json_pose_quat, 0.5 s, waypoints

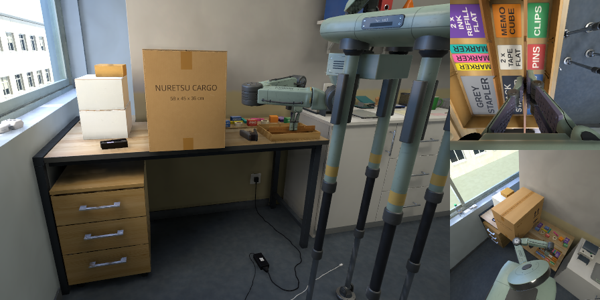R 575 -113 811, 0 0 -100, -95 30 0, 3. Base. Camera -512 1001 1194, 80 -50 -33, -52 -85 2
{"arm": {"position": [0.575, -0.113, 0.811], "rotation": [0.001, -0.590, 0.807, 0.001], "gripper": 0.003}, "base": [0.000, 0.000, 0.000]}

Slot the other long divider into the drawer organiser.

{"arm": {"position": [0.575, -0.113, 0.802], "rotation": [0.000, -0.589, 0.808, 0.000], "gripper": 0.000}}
